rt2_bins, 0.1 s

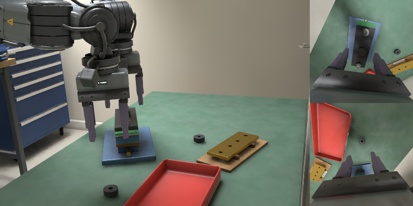R 224 -262 988, 0 1 -100, -100 2 0, 54. L 260 -57 990, 0 1 -100, 100 -1 0, 72. Base. Camera 258 -910 1237, 9 95 -29, 99 -11 -6

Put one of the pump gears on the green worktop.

0 128 128 128 128 128 128 109 128 128 128 128 128 128 59 128 128 128
